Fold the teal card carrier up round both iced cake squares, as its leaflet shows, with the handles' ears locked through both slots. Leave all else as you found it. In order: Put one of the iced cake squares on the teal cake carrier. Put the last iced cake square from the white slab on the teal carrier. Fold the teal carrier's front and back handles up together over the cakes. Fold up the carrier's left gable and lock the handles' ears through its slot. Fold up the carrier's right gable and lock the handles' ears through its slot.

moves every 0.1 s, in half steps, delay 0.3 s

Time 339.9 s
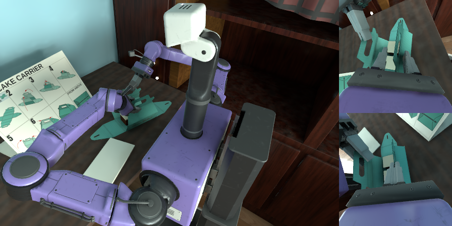C541 R464653465453570446437517576002e571636493 L471655441535564569557544431060e422618325

R519498468515500513500 L472476533497500497497
R525498462523500518500 L473488531492500493485
R524496466522500518500 L480504523480500483500
R518492477 L486514517472500476487
R509490486508498507500 L492520510463500471500
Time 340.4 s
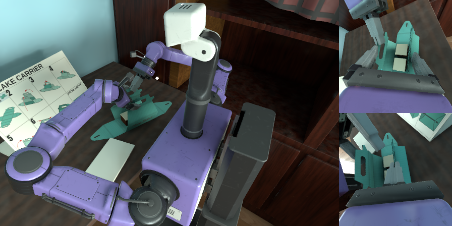C541 R466653462450570449437511577002e575637491 L467649447535564569557544431079e423618329

R504490495 L494524506460500468488
R501490498 L496526505458500467500
R500490500500498500514 L497524503462500469500
R501490498 L499516502472500476500
L500510500
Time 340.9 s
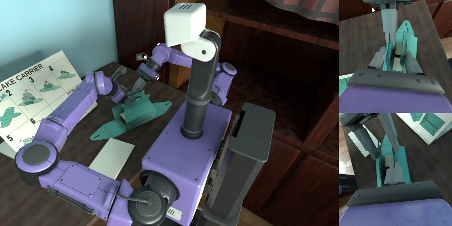C541 R469652459445571456437500578002e578639490 L464652450545569556562520424054e424621337

hold
R504496501
R522488518
R543478535
R565472551e551520473
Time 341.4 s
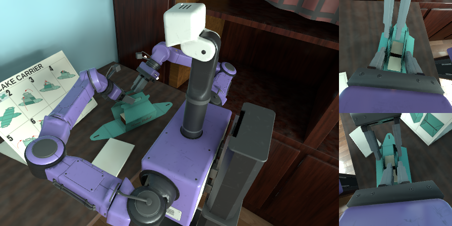C541 R469650459446571455436500577016e578639490 L464654450555570545564500423054e426623342

R579478560497500501497 L500500500500500500482
R589504563497500501500
R595532563497500503497 L500502500500500500464
R600558562497500503500 L500504500
R605572560497500503500 L500508500499500502491
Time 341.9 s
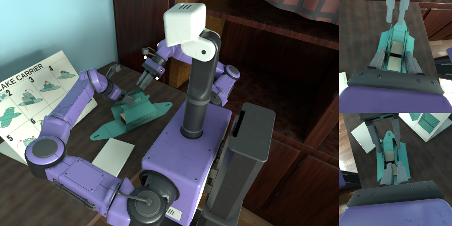C541 R478647466445570455436500577013e586643485 L464654450555570545564500423041e426623342

R605578560497500503500 L501510498500500500490
R605582560497500503500 L500512500500500500494
R603582559497500503500 L501512498500500500495
R603582559497500503491e549506428 L500510500
R605582560497498503500
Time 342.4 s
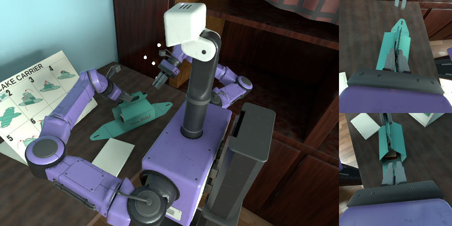C541 R496657478443568454437500577009e601651471 L464655450555571545564500423009e425623342

R600578556497500503500
R575560541
R546536526497500501500
hold
hold
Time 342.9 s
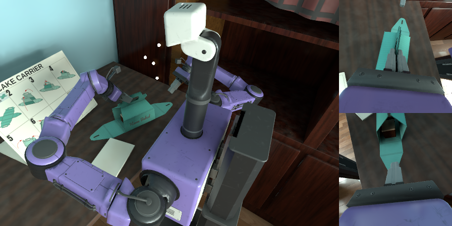C541 R515672489441565452437500577000e609652459 L464656450554571546564501423008e425624342

hold
hold
L501492498
L500480500
L497470501
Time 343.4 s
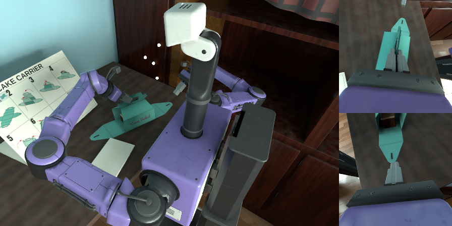C541 R519675491441564451436500577000e609651458 L464656450554571545564501423008e425624342

L494468506
L492474510
L490484511
L492496510
L494508506
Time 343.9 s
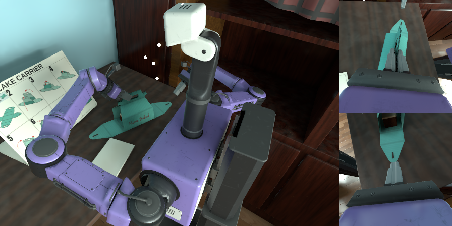C541 R519675491441564451436500577000e609651458 L464652450554571545564500423008e426622342

L497516503
L500522500500500500507
L500518500
hold
hold
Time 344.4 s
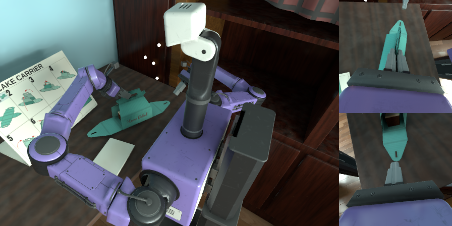C541 R519675491441564451436500577000e609651458 L463653452555571545564500423014e427623344

L499504497
L492506493
L483508486e494498485
L475510479
L471512478
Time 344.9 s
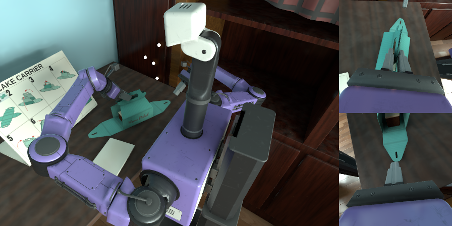C541 R519675492441564451436500577000e609651458 L463654452555571545564500423016e426623343

L478510482
hold
hold
L499504497498500499492
L499504497498500499492
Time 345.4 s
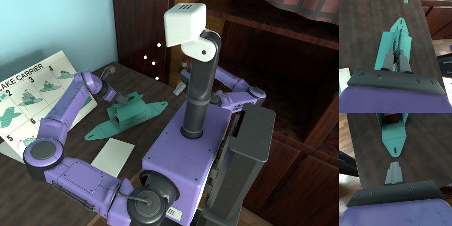C541 R519675491441564451437500577000e609651458 L458656449554570546564501423016e425623340

L499502497498500499492
L499502497500500500495
L500502500500500500495
L500502500500500500495
hold
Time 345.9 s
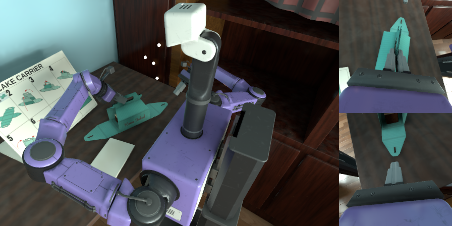C541 R519675491441564451436500577000e609651458 L458656448555571545564500423010e425624340

hold
R493508489500502500500 L495496490504500493500
R488516479 L492490480511500487500
R482522467500504500500 L487484470515500480500
R477522461500504500500 L486482466516500478500
R468518458 L488484473514500482500
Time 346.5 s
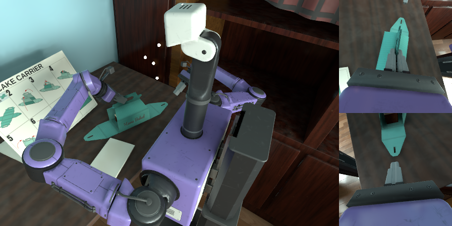C541 R518676491440564452437500578000e609652458 L458656448556569546564500423008e424625338

R459512457 L494488481
R451506457500502500500
R447496457e492506512 L501498496
R452478461 L505502504496500505500
R457458465 L513508511490500511500
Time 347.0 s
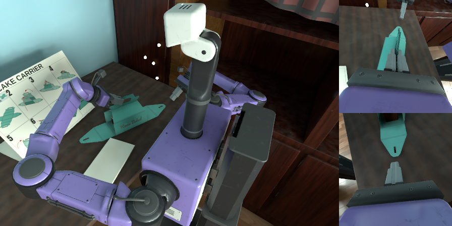C541 R512679483440564453438500579000e610655456 L456653443562559552564500423007e421630331

R459448463 L518512514486500518500
R455446458 L524514516483500520500
R446450453 L520512515486500517500
R441454449 L515510511490500511500
R435462449 L506506506496500507500
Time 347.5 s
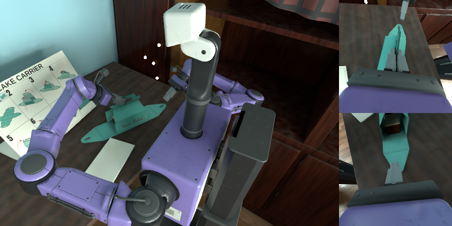C541 R504673476440564453439500579000e607656459 L458654444558566548564500423008e422626334

R435468449
R435476449
R438482452
R453490464
hold
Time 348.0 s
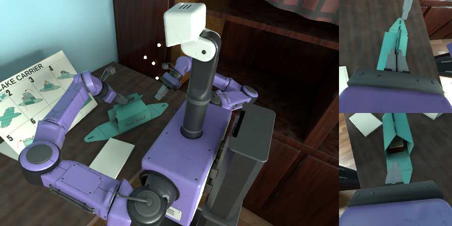C541 R492666466440565453439500579000e602655468 L460655446555570545564500423007e424623337

hold
hold
hold
hold
R491534503e502490501 L495502509
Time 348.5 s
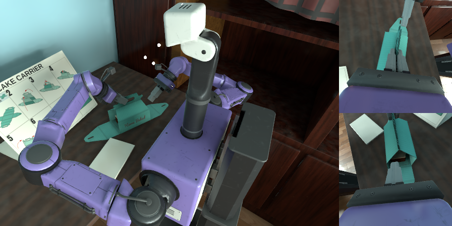C541 R486665461439564453439500579000e599654472 L460655446555571545564500423007e424623337

R480566504 L490502518
R471588505 L484502524
R468588506 L481502527
R475572506 L485500520
R482554505 L489500513
R491536503
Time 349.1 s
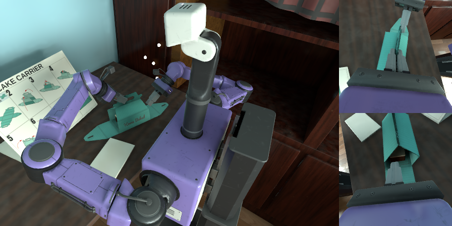C541 R483675462439564453439500579000e598653474 L458655448555571545564500423007e425623340

R496524501
R498514499
hold
L500500500
hold
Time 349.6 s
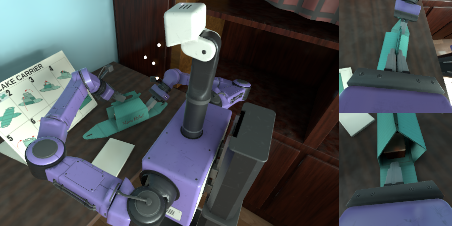C541 R481682462439564453439500579000e597652475 L457655450555571545564500423007e425624342

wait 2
L508500488500510500500
L516500476500518500500
L524504466500522500500
L527506463500518500500
L523506468
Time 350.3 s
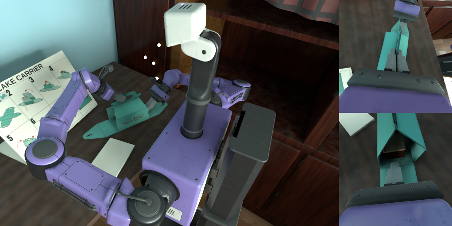C541 R481682462439564453439500579000e597652475 L458655449556571544561500421008e425624341

L517506474
hold
R500498500501500498518 L504504493
R503470503504502493500 L496500505498498499500
R506436506508502488524 L489498515498496499500
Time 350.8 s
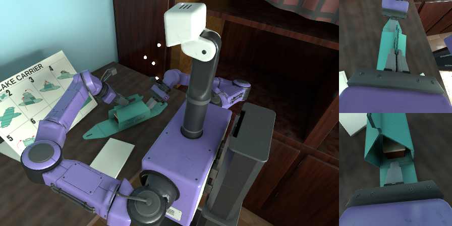C541 R481682462439564453439500579000e597652475 L462656444558571540556501417008e424624338

R508404509511504487500 L485498520498492499500
R506388508 L484498522500490500500
R501382503504502493500
R493386496 L492500510
R475414481
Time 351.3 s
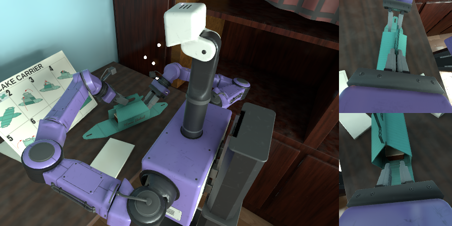C541 R482671464442569457440500580026e595651477 L460655446558571541558500419008e425624340

R452446465
R435476453
R427494447500500500500
R429504447
R437512454
